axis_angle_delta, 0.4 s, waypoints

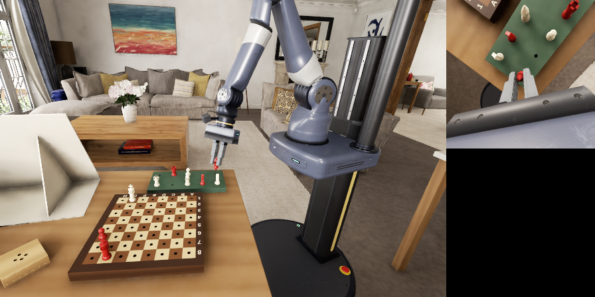R 419 -30 847, 28 19 -94, 57 -82 0, 13. Base. Camera 683 601 1182, -38 -84 -39, -92 40 4

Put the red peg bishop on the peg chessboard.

position: 0.1 0.1 0.8; rotation: 0.78 0.60 -0.17 0.1; gripper: 0.0
base: 0.0 0.0 0.0
